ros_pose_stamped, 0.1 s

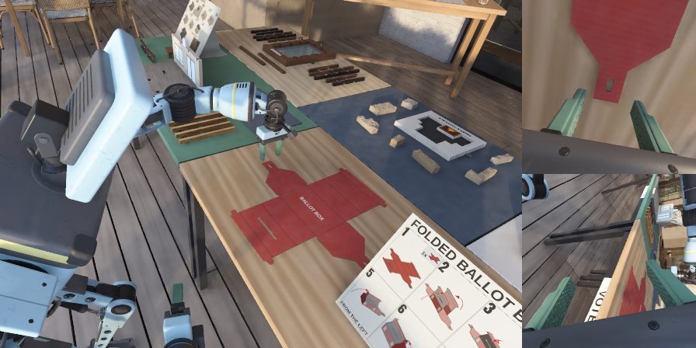R 377 -199 890, -5 91 -42, -3 42 91, 90. L 682 383 851, -1 0 -100, -92 -39 1, 58. Base. Camera 439 -575 1587, 17 75 -64, 98 -16 8
right_pose: {position: {x: 0.3765, y: -0.1987, z: 0.8901}, orientation: {x: 0.027, y: -0.842, z: -0.539, w: 0.011}}
right_gripper: {position: 0.0900}
left_pose: {position: {x: 0.6822, y: 0.3827, z: 0.8508}, orientation: {x: 0.834, y: -0.551, z: -0.005, w: 0.003}}
left_gripper: {position: 0.0578}
base: {forward: 0.0000, left: 0.0000, turn_left: 0.000}

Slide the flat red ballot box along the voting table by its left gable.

right_pose: {position: {x: 0.3748, y: -0.1945, z: 0.8811}, orientation: {x: 0.027, y: -0.842, z: -0.539, w: 0.010}}
left_pose: {position: {x: 0.6811, y: 0.3808, z: 0.8268}, orientation: {x: 0.834, y: -0.552, z: -0.005, w: 0.004}}
base: {forward: -0.0001, left: 0.0000, turn_left: 0.000}
